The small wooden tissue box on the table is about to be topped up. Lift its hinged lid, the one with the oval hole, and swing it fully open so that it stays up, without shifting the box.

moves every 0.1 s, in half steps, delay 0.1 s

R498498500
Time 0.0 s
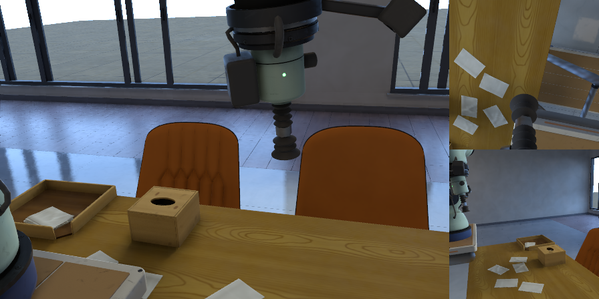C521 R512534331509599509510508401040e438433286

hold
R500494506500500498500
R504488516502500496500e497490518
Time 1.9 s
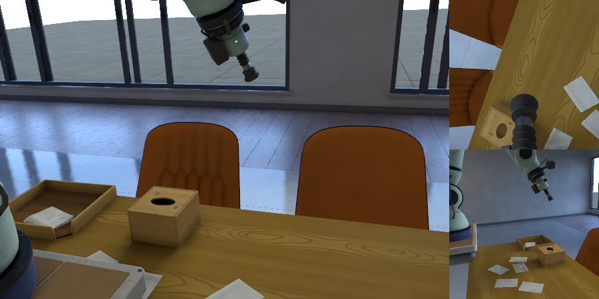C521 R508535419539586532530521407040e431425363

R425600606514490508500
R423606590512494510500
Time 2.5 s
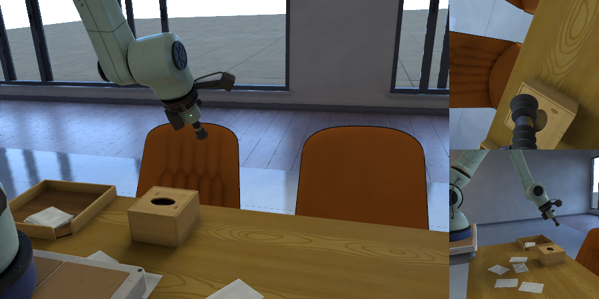C521 R483570448528585545533535413040e431444399

R431590522506504514500e510560560
R436580514506502512500e507556550
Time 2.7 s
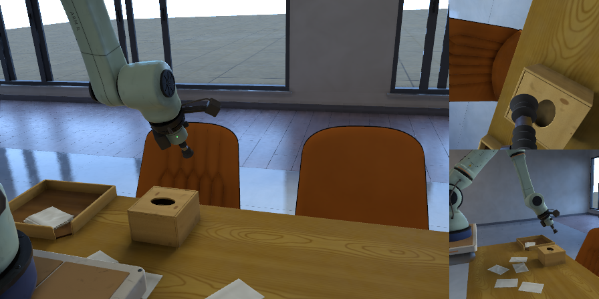C521 R475581451524585547530539413040e432451406

R444568506504502510500e507550542
R454556501504504510500e507542532
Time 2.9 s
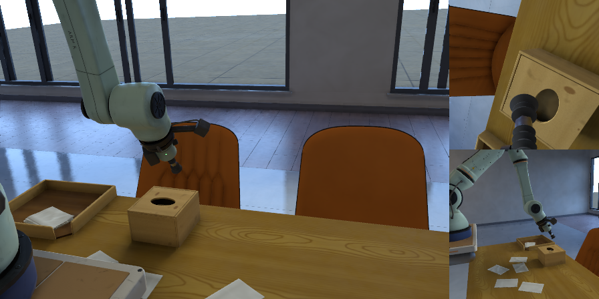C521 R468590453521585549528543414040e432458412

R462542501502504508500e505534526
R472530499502502506500
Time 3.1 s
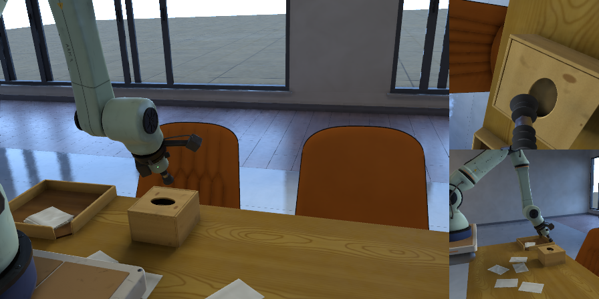C521 R464596453519585549525544414040e433463416

R484518498
hold
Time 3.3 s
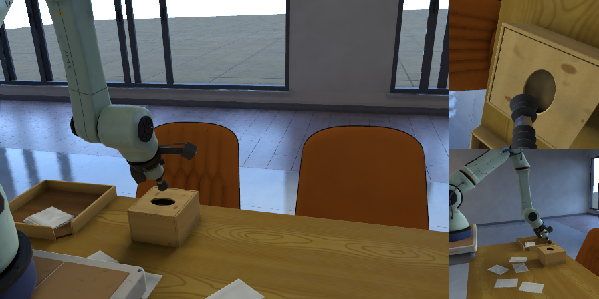C521 R461599453518585550523545414040e433465418

R498498498
hold
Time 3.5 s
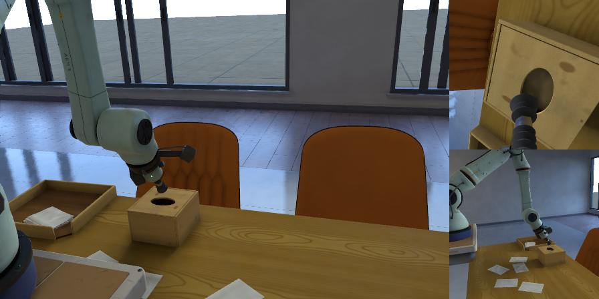C521 R461599453517585550523546414040e433466419

R498498498
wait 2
R500496498
R500494496
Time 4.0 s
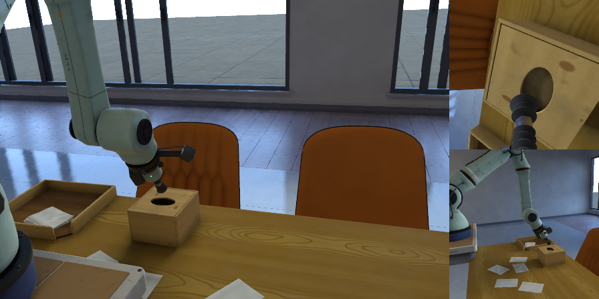C521 R460600453517585550523546414040e433466419

hold
hold
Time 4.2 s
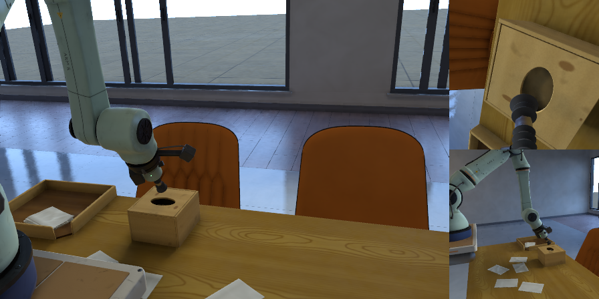C521 R460599453517585550523546414040e433466419

hold
R496510502
R492522506500498500500
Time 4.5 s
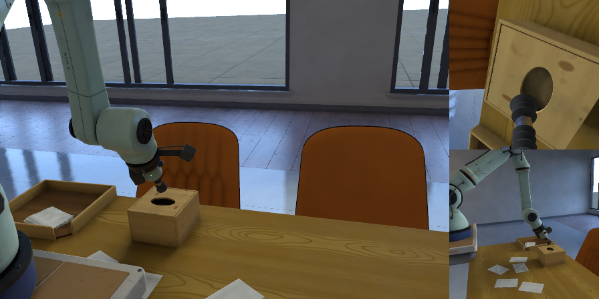C521 R460599453517585550523546414040e433466419

R496530508
R500536506
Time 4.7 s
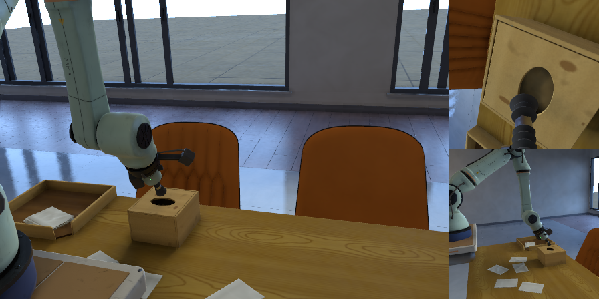C521 R460603454517585550524545414040e433468420

R500536504496500502500
R500532502492500504500
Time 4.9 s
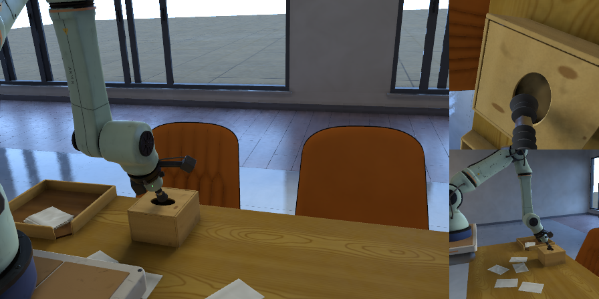C521 R460607455517585549524545414040e433472423

R502524504486500504500
R502516506482500505500
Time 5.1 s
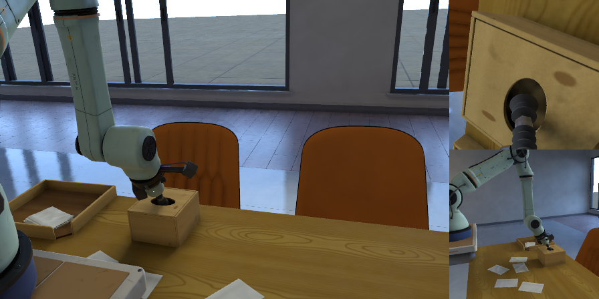C521 R460611455515588546523542412040e434475424

R502506508480500507500
R502498510478500507500
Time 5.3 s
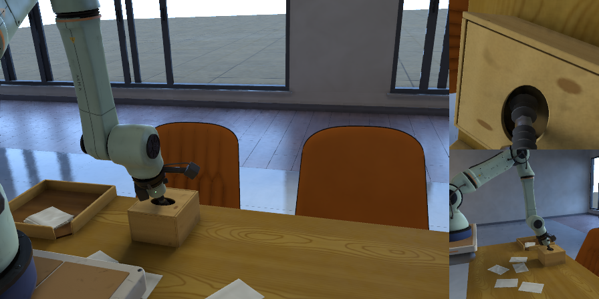C521 R460612456513591539523536409040e433476425

R502492506476500507500
R500488502476500509500
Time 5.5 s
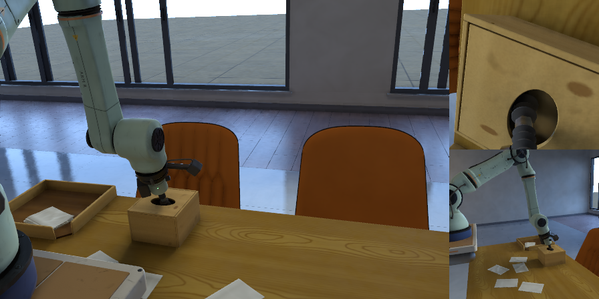C521 R461612457511594532522529407040e433476425

R500486500474500509500
R500486500470500509500
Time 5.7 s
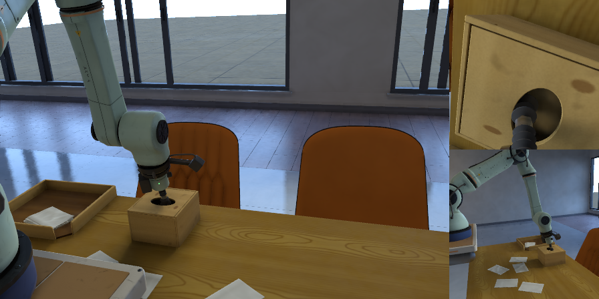C521 R461611458507597523521521404040e434475424

R500484500468500511500
R500482500466500511500
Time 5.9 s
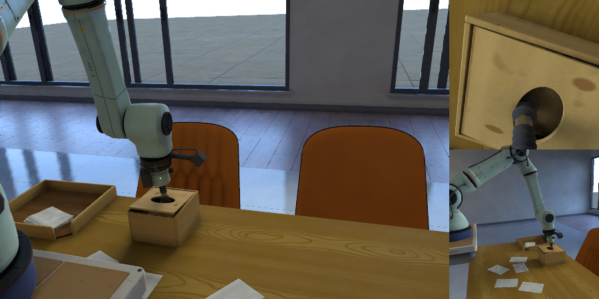C521 R461610458504599511520510403040e434474424

R500482502466500511500e512510504
R500484502466500511500e512518508
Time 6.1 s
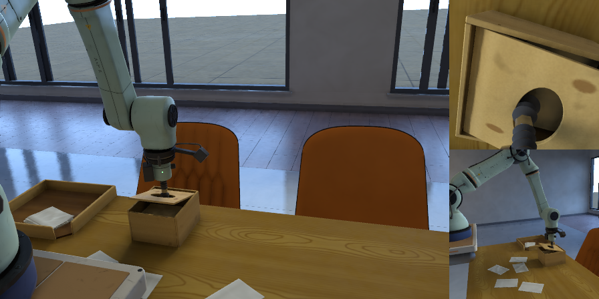C521 R461608458500600498520499402040e436474424

R502484502466500511500e518524509
R502486504466500511500e520530511
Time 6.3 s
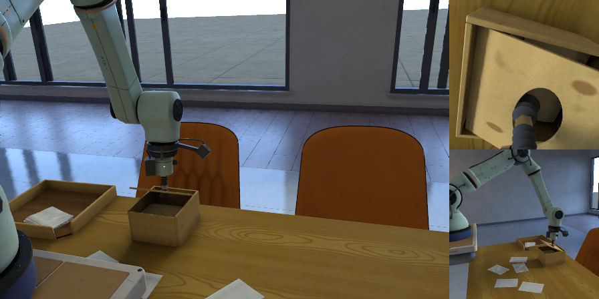C521 R461606458495599486520487403040e437476424

R502488504466500511500
R500488506466500511500
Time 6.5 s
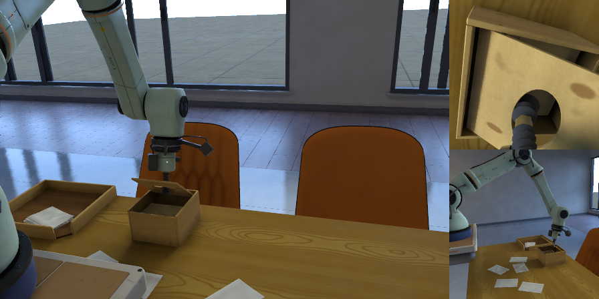C521 R461605459491596473521476405040e439479425

R502488506466500511500
R502488506466500511500
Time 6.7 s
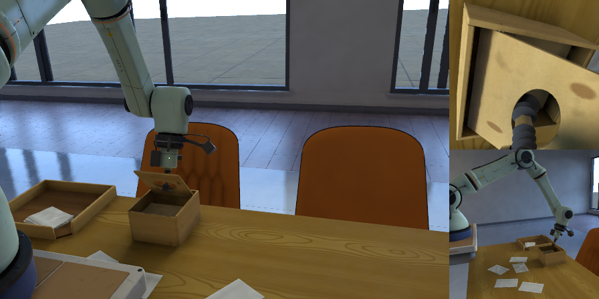C521 R461604460487591461522465409040e441483427

R502490506466500511500
R502490506466500511500
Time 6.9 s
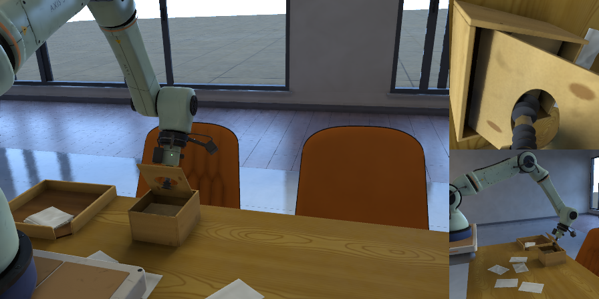C521 R462603461484585450524454414040e444488429

R502490508464500513500
R502492508466500511500
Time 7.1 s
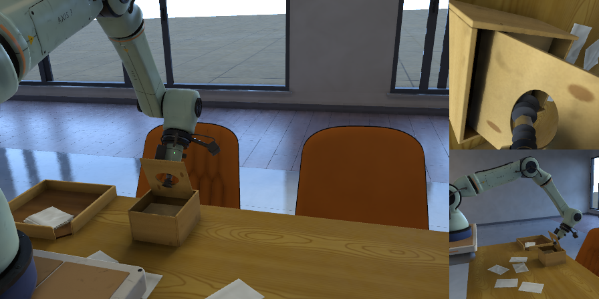C521 R462602462480577440526445421040e446494430

R502494508468500511500
R502494506468500511500
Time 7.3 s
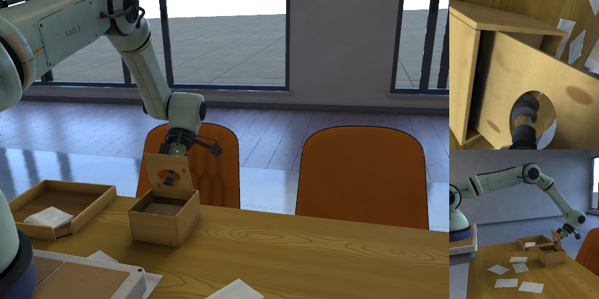C521 R462601463477568430529437428040e448502432

R502494506472500509500
R502496504478500507500
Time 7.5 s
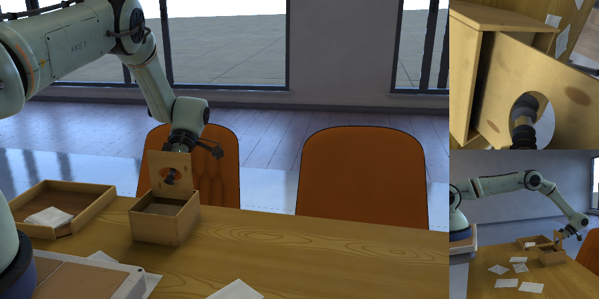C521 R463601464474559423532430436040e449510433

R502496502484500504500
R500498502490500504500
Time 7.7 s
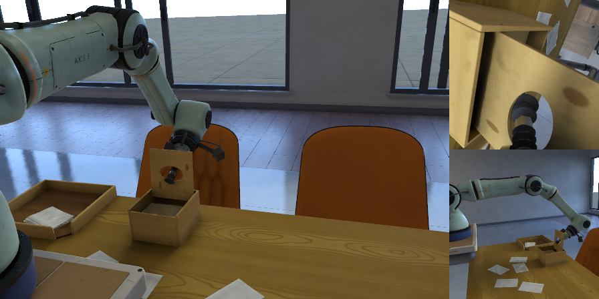C521 R463601464473552419533426441040e450516434

hold
R500498498
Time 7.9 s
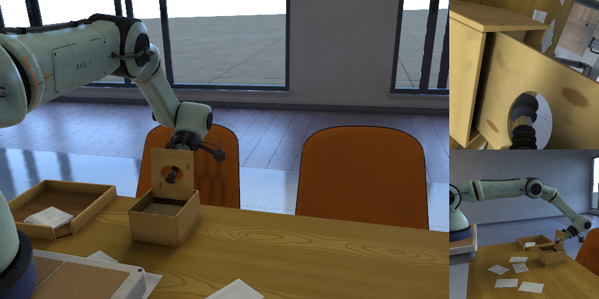C521 R463601465473549417534425444040e450520434

hold
hold
R500494502496500500500
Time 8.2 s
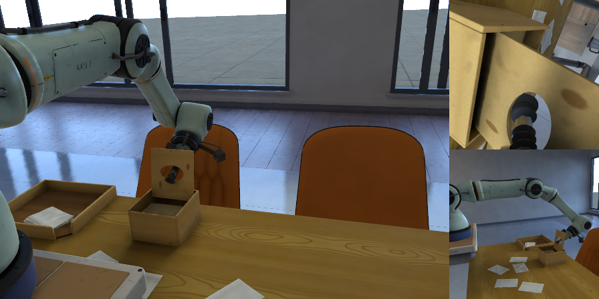C521 R463600464473549417534425444040e450520434

R500488504
R500486506
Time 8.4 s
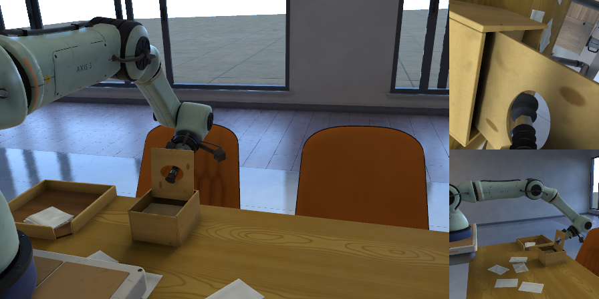C521 R463600465472548417534424445040e450521434

R500488508504498500500
R502494510510498498500
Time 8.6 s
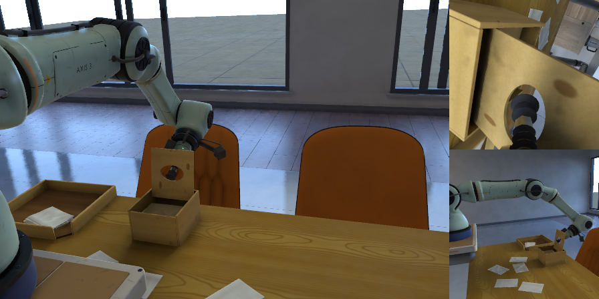C521 R464599466473548417534424445040e450522434

R504496514518500493500
R507500518526500491500
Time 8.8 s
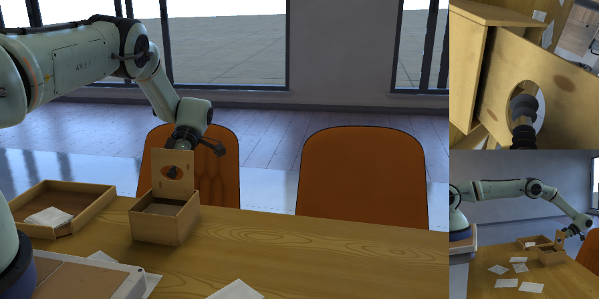C521 R464598467474552419534426441040e450520434

R507500520530500489500
R507494522534500489500
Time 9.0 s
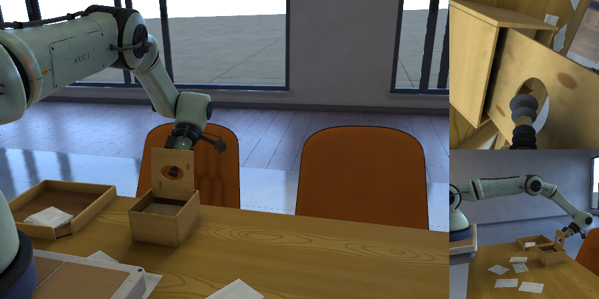C521 R465599470476561425531432434040e450516434

R507486526536500489500e488440494
R509478528536500489500e486438492
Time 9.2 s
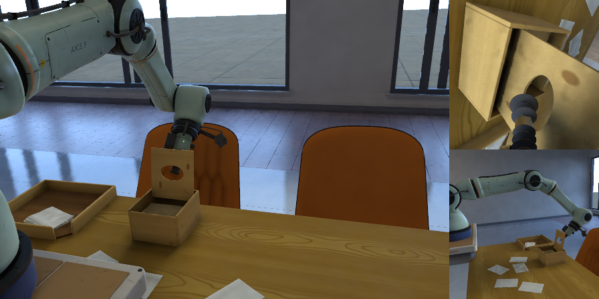C521 R466598472478571433529439426040e449510433

R509472528534500489500
R509464524534500491500
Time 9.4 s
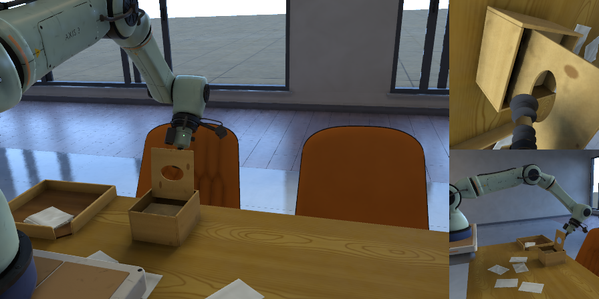C521 R467596476482580443526448419040e448503432

R505460518534500491500
R504456512534500489500
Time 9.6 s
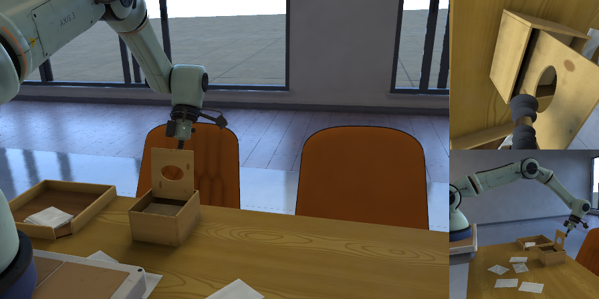C521 R468592478484587454525458413040e447496431

R502452506534500489500
R502450500534500489500
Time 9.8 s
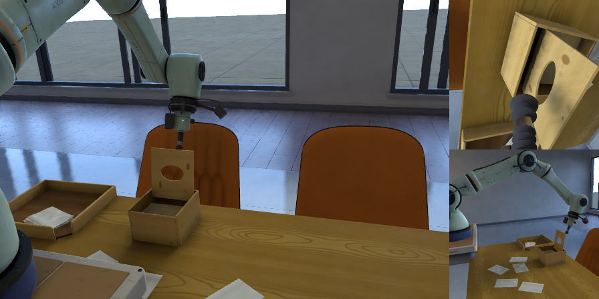C521 R468587479488593465523468408040e445487428

R500448494534500489500
R500446486534500491500
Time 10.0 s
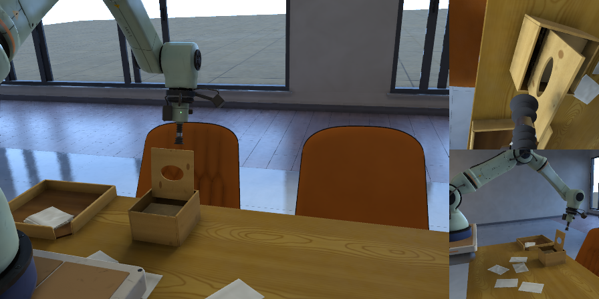C521 R468582479492597477522479405040e443478424

R497446478534500491500
R497448472534500489500
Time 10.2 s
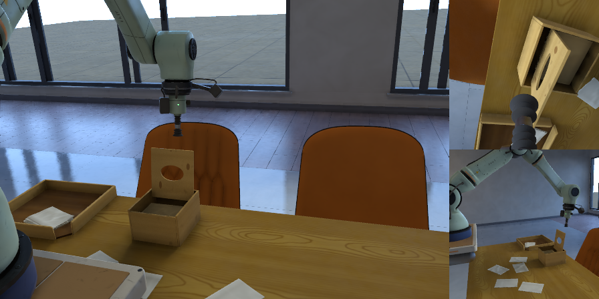C521 R468576478496599490521491403040e441468419

R495448466534500489500
R495450458534500489500
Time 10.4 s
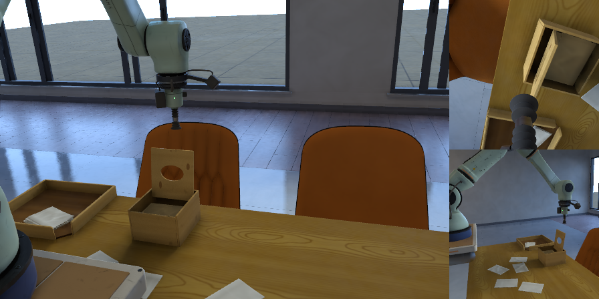C521 R468571475500600503521503402040e438459413

R495452450534500489500
R492456444534500491500
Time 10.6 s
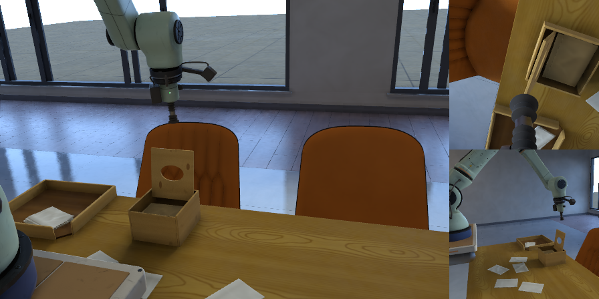C521 R467566470504599515521514403040e436451406

R494462438534500491500
R494470440530500491500
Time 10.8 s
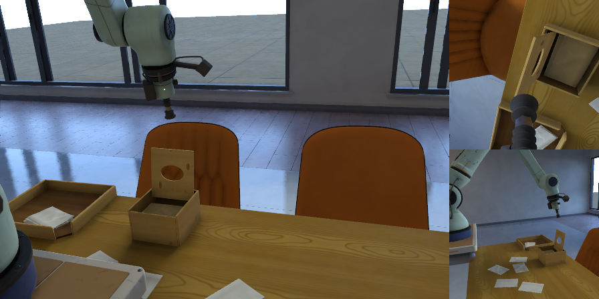C521 R467561464507596528522526406040e433444398

R494478446524500491500
R497486460516500496500
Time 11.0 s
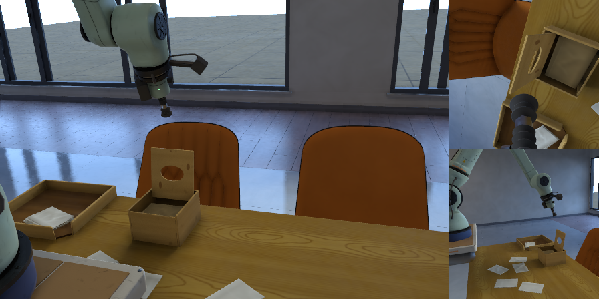C521 R466558457511592538523535409040e431439391

R495490474510500498500
R498494486
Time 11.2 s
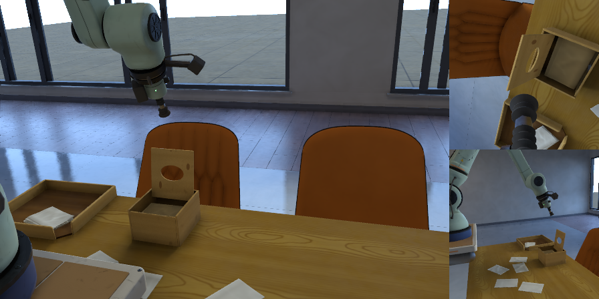C521 R466557454512590543524539411040e431436387

hold
hold
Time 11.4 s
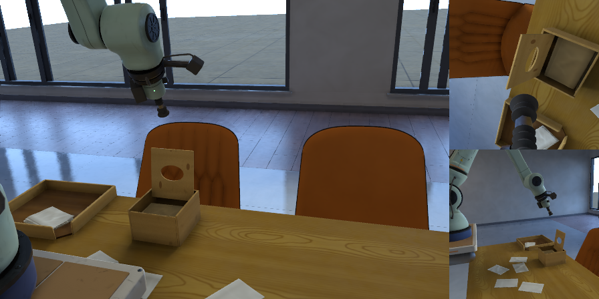C521 R466557453512589544524540412040e430436386

hold
hold
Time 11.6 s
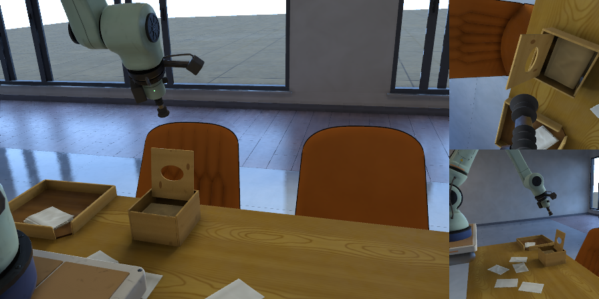C521 R466557453512589544524540412040e430436386

hold
hold
